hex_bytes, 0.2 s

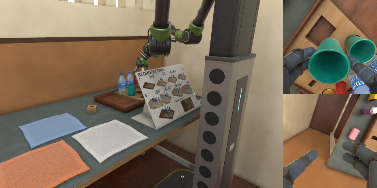R 224 170 1655, 0 100 -1, -29 -1 -96, 43, tips 0 -30 145, 12 30 147, -12 29 147. L 7 299 1266, -1 100 0, -99 -1 10, 54, tips 0 36 145, 12 -33 146, -12 -36 146. Base. Camera 448, 0 31 95, 100 0 0

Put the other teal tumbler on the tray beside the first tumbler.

800800800800800800A988008008008008008008008008006668B38758087F780CB11800800800800800800800800800800800800
